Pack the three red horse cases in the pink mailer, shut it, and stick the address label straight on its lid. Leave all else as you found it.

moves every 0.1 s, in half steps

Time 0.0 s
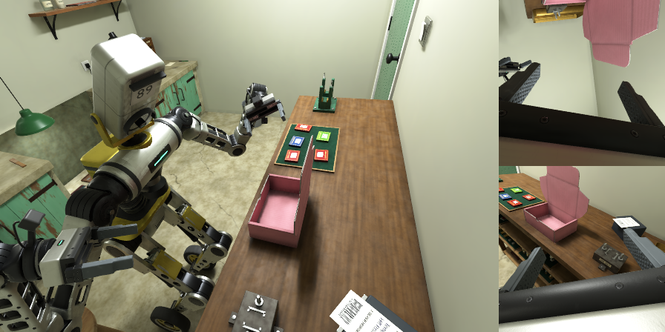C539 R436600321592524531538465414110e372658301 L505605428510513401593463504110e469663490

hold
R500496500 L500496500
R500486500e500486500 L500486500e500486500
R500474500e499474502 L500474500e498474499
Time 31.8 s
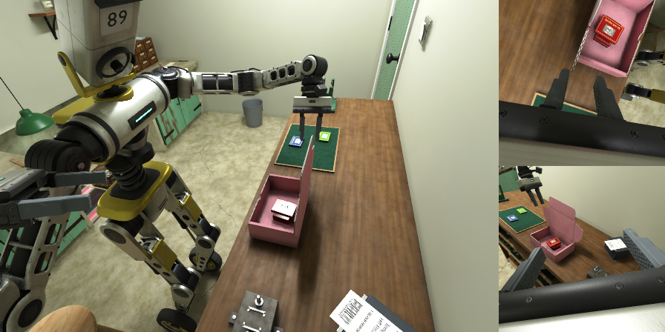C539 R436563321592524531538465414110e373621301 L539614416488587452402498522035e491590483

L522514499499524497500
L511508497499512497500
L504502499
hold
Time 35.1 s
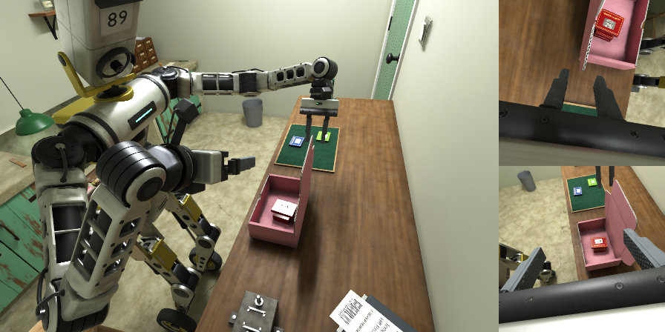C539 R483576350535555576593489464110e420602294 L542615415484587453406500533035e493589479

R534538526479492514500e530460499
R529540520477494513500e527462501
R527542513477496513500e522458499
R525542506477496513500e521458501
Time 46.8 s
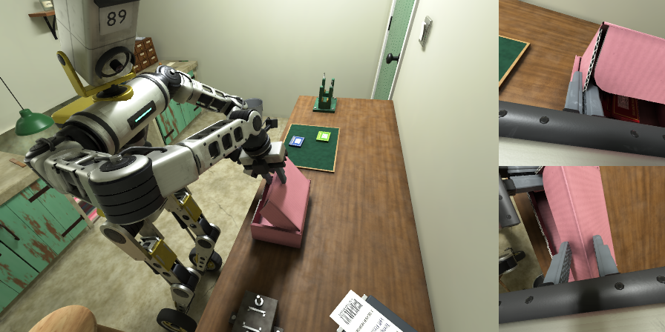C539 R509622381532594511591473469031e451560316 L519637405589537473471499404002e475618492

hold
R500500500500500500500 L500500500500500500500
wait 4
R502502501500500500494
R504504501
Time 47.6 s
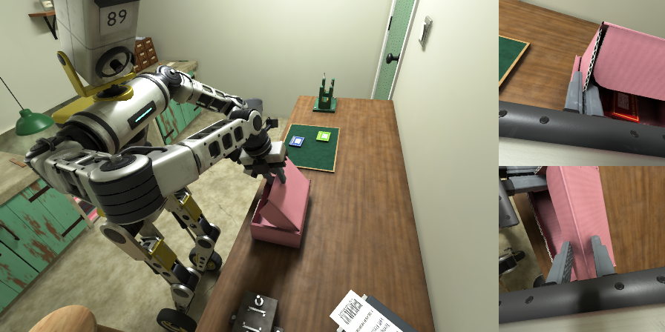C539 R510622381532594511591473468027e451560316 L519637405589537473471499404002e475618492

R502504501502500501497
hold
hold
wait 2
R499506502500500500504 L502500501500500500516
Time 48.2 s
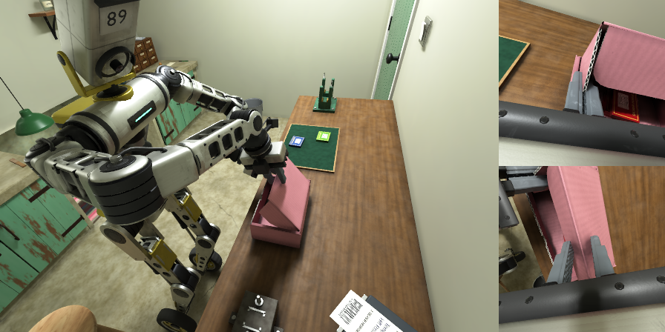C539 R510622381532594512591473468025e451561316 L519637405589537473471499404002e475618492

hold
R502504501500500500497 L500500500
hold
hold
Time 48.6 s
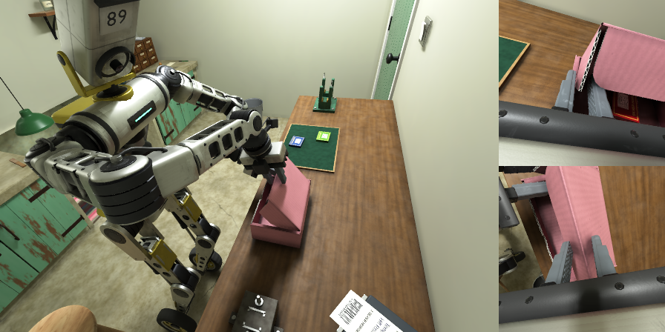C539 R510622381532594512591473468028e451561316 L519637405589537473471499404018e475618492

R500504500
L497502501
L489502503
L477502507
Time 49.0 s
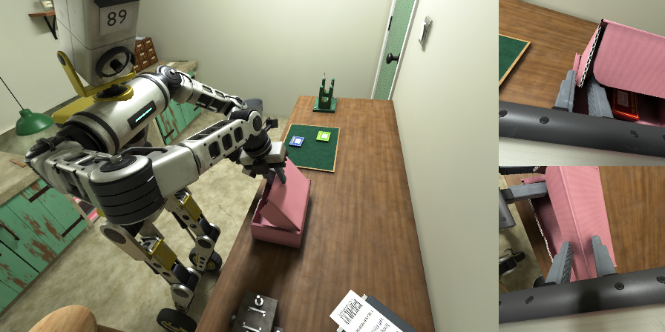C539 R510622381532594512591473468028e451561316 L517637406589537473471499404018e474618492

L466502514
L468502521
R498506499499498497500 L480498529
R496512501497498491500 L496494537
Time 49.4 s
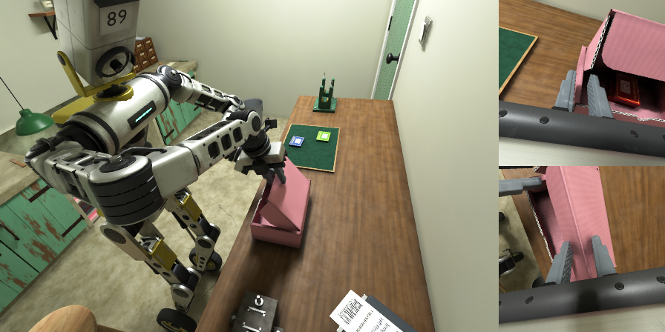C539 R509623381534593511590471469028e451561316 L511637411589537473471499404018e471619497

R491520501494496485500 L515488543e493468546
R489526503492496480500 L522490541e496464543
R485532501491498476500 L520492530
R482534503492498474500 L513494517
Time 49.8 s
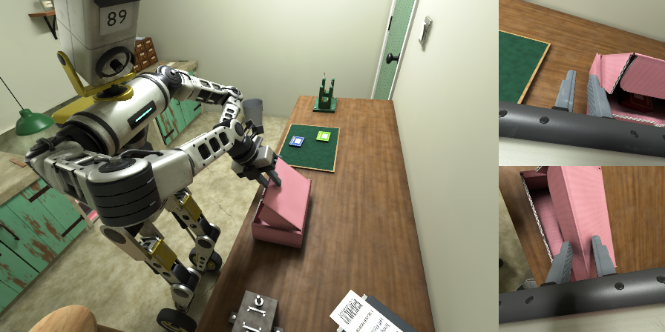C539 R507627382547588507586457473028e450561315 L515635418589537473471499404018e470612505

R482536503492500474500
R484536503494500475500 L502500501
R484534503494500479500
R484528505
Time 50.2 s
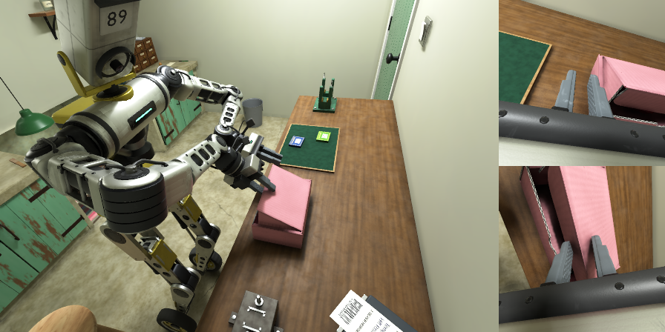C539 R503634383563577503575439476028e452566316 L515634419589537473471499404018e470612506

R481522506502500507500
R479518506506500521520
R482512504510500528500
R486504504508500526523e496484499
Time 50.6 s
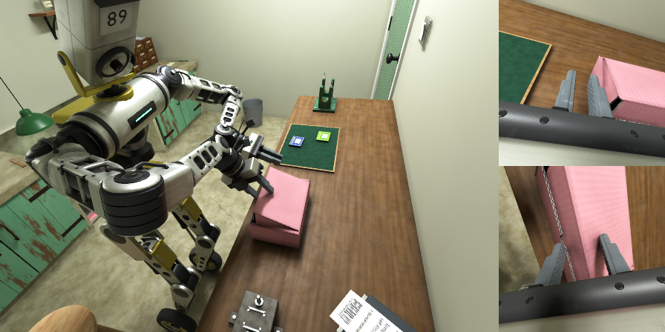C539 R499637384551586507584452473063e452567315 L515634419589537473471499404018e470612506

R488502504506500521500e498488499
R492500504504500512500e499496502
hold
hold
R500500500
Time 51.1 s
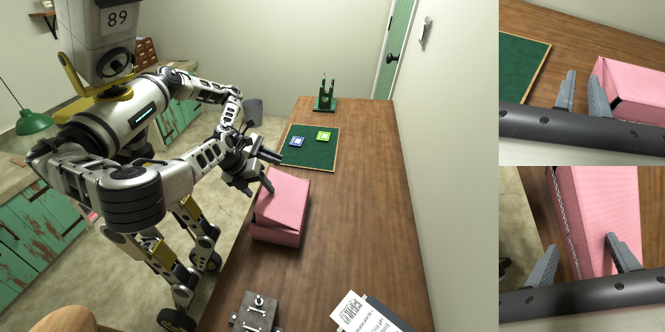C539 R498637385544589509587459472066e451565315 L515634419589537473471499404018e470612506

hold
R498504499
R496510501499500502500
R493520502500500506500
R491530503501502509500
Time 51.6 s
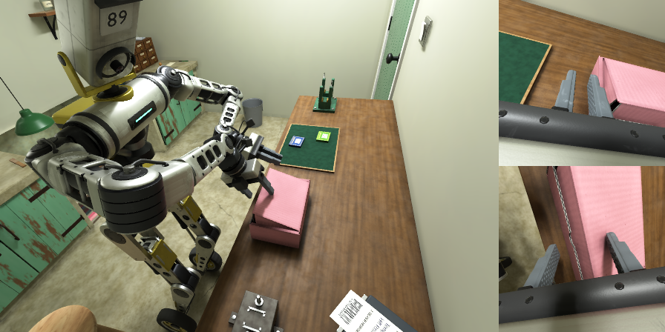C539 R497639385543590509588461472067e452566315 L515634419589537473471499404018e470612506

R493532502502502507500
R495530503503500505500
R496522501503500505500
R497514501
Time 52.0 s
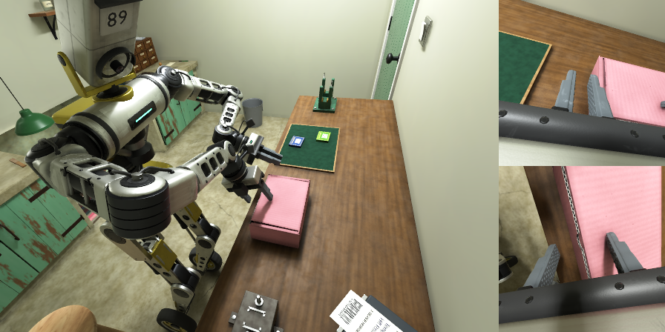C539 R496645385540591510589464471067e452569316 L515634419589537473471499404018e470612506

R499502497
R501488496499502502500
R509468480496506499500 L500498500502502501500
R520448458492512493500 L500496500504508501500
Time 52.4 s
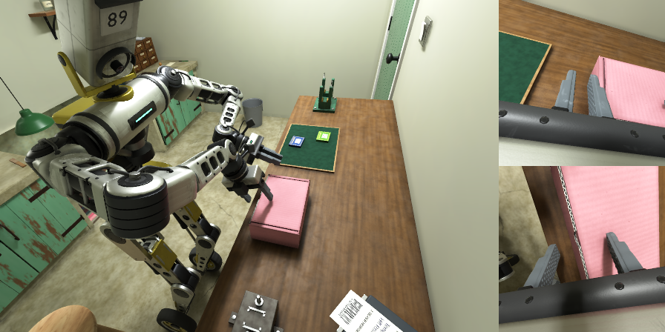C539 R496642383540591508588464470066e452568315 L515634419588538472470500404018e470612507

R533444431487520489500 L503494497507518504500
R546454406483526488500 L509490492514530509500
R554466389482528485500e476474477 L509490486520540511500
R558478382480528485500 L509492480522544511500
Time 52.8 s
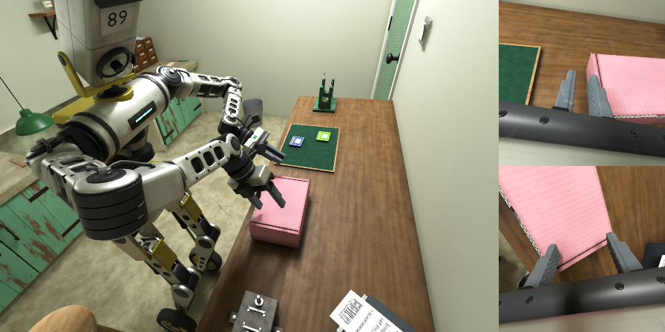C539 R506632364548587490578452460066e446561310 L517632417579546458450507413018e470603512

R559486380480528485490 L508494477522546511500
R559492380482528485500 L506494475522548511500
R559498380482528485483 L507494473522548511500
R559504380480528485500e504510501 L505496472522546511500e527450488
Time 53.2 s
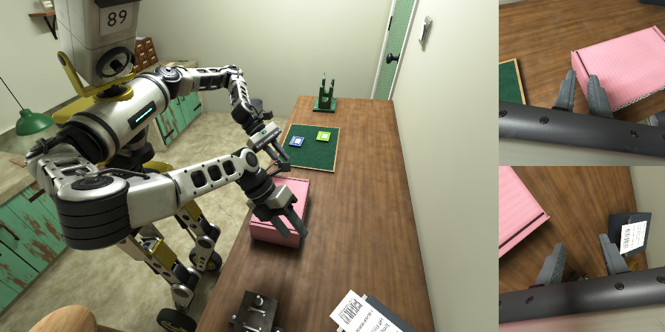C539 R519630337552578467562438452047e444561306 L518631412556560443423514438018e473592514

R557508386480528485493e510512508 L503498473522546511500
R554512394482526485500 L504498476522548511500
R544516411485522489500 L504498476523548514500
R532514441489514490500 L502500475523546512500
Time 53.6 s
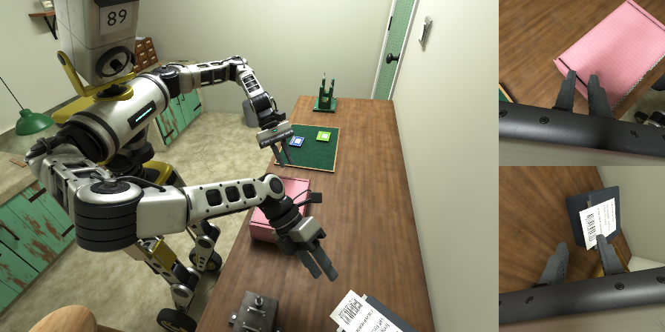C539 R529631315551568448547427451040e446566308 L520630407533572438407515467018e481582508

R519508468494508494500 L500500475522548511504
R506504489 L501498477522548511500
L501496479522546511504
L501498479520544511500
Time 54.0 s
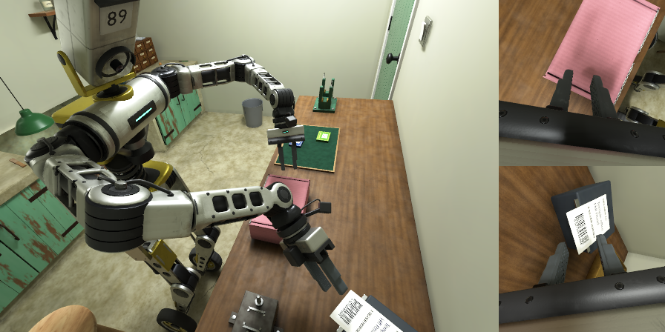C539 R533633309550564442542424451040e447567309 L520630401501585447401507509026e488580495

L501498484516538509500
L501500490513526506500
L500500494508514503500
hold
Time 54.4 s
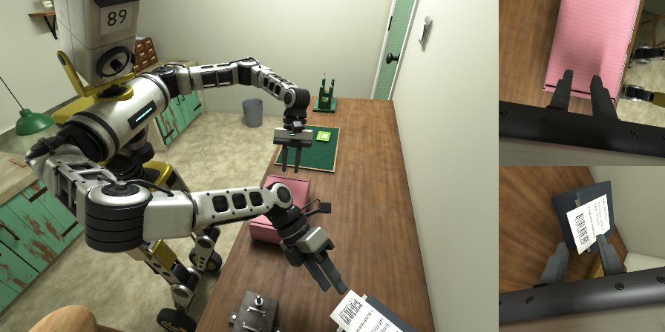C539 R533633309550564442542423451040e447567309 L520629398486589456405500530026e492579485

hold
hold
R509510492
R516518482
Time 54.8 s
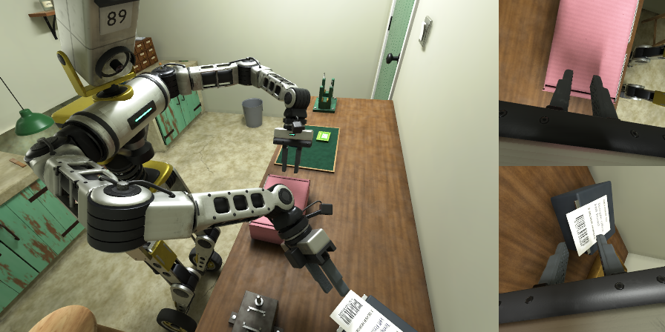C539 R534634308550564442542423451040e448568310 L520629398486589456405500530026e492579485

R521526475
R522530472
R518526477
R513516485
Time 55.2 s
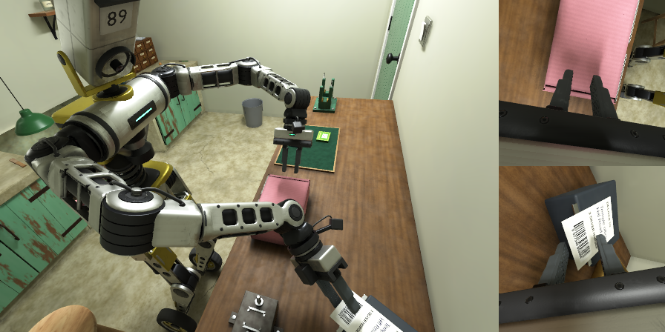C539 R538640303550564442542424451040e449573311 L520629398486589456405500530026e492579485

R509502492
R506488496
R503482497
R501482498
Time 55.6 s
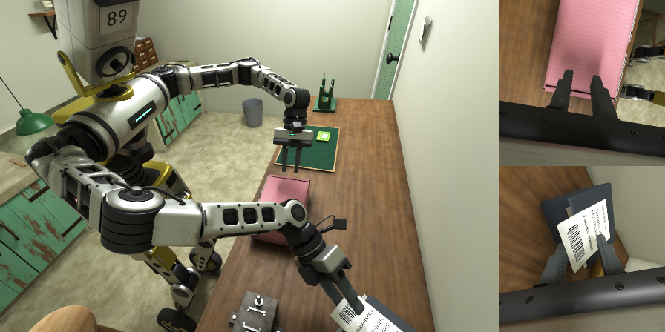C539 R539638302551564443542424451040e450573312 L520629398486589456405500530026e492579485

R501488498
hold
hold
R498500499500500500460
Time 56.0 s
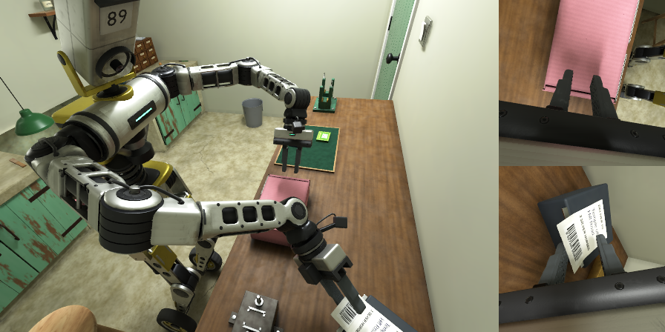C539 R539637302551564443542424451040e449572311 L520630398486589456405500530026e492579485

hold
hold
hold
hold
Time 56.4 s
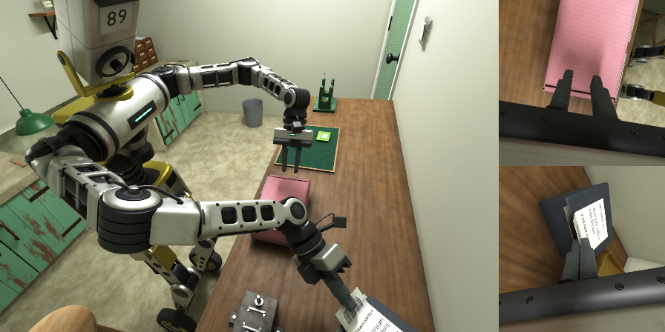C539 R539637302550565443542424451000e449572311 L520629398486589456405500530026e492579485

hold
R503492497
R503482497
R503466499498500499500
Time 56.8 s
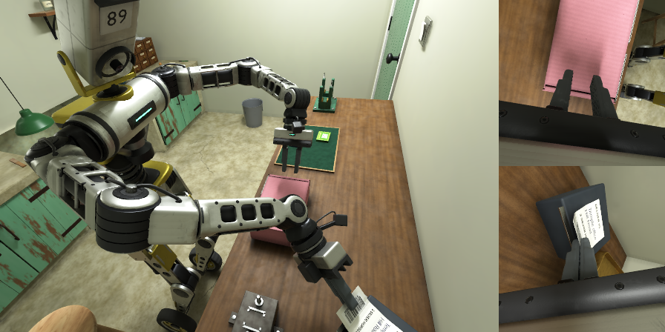C539 R539634301550565442542424451000e449571311 L520630398486589456405500530026e492579485

R499454502
R495442509500498500500
R492436518
R485444539500492500500e489456496
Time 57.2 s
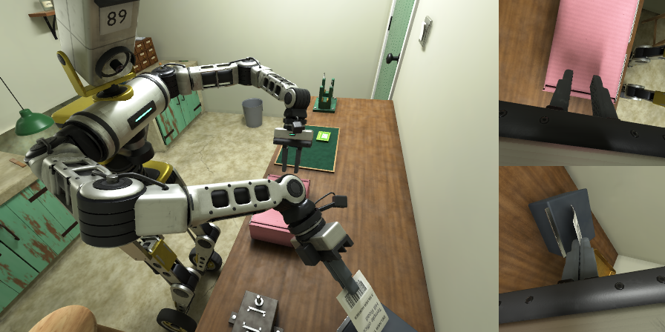C539 R538621305551564443543423452000e447564309 L520629398486589456405500530026e492579485

R479456563500486500500e487460496
R471472581500484500500
R468486595500482500500
R467494599500482500500
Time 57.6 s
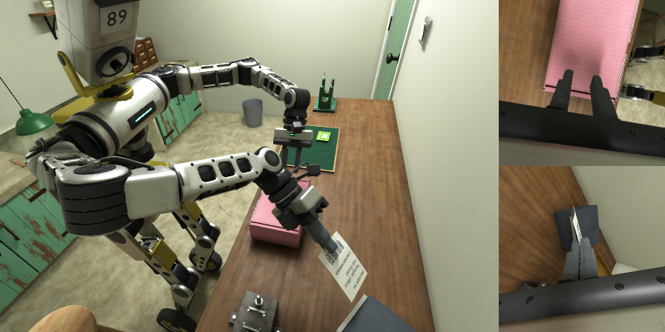C539 R531616324559564451549423459000e445557309 L520629398486589456405500530026e492579485

R467498601500482500500
R467500601500480500500
R466502602500480500500e516486527
R466502602500480500500
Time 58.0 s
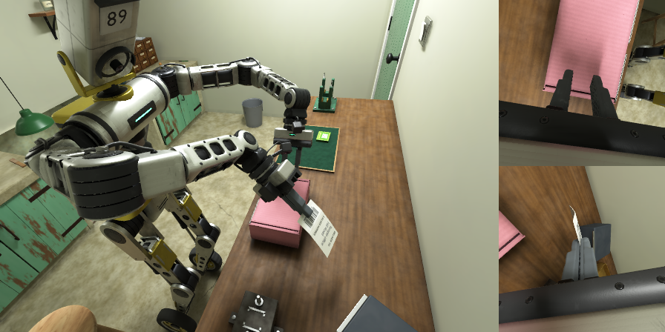C539 R524616347566564460554423467000e447555313 L520629398486589456405500530026e492579485

R465504600499480502500
R465508600501482503500
R465510600502482501500
R468512597500482500500
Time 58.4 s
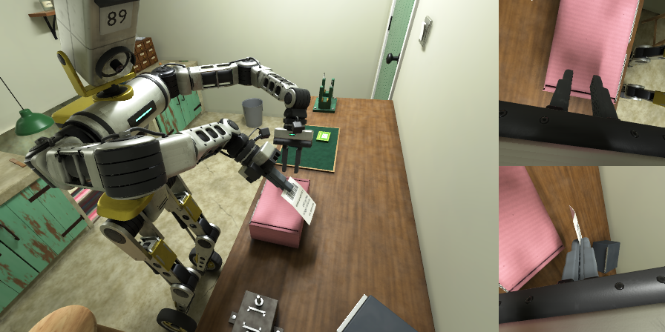C539 R516617369571564470559423475000e453555321 L520630398486589457405500530026e492579485

R471512587500482500500
R479512565500486500500e517500537
R486510542500492500500
R493506521500496500500
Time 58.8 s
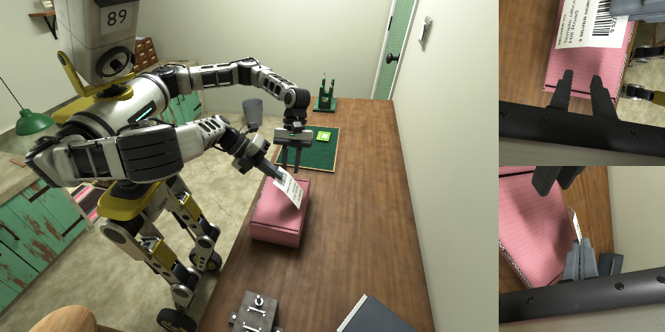C539 R512620382573564476561423480000e457555330 L520630398486589456405500530026e492579485

hold
hold
hold
R498508499
